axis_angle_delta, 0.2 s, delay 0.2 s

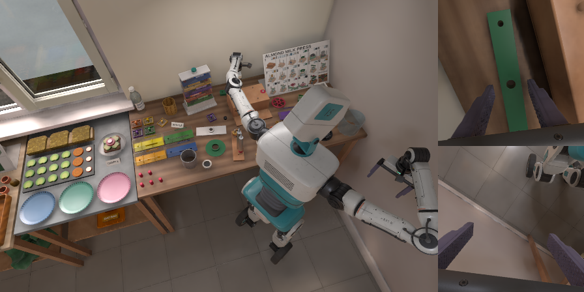R 281 -339 262, 0 0 -100, 0 100 0, 128. L 379 734 49, 0 0 -100, -59 -81 0, 57. Base. Camera -564 -252 1391, 32 44 -84, 75 -66 -5

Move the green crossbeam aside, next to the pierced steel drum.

right position: 0.0 0.0 0.0
left position: 0.2 0.0 -2.9; rotation: 0.00 -0.02 1.00 0.9
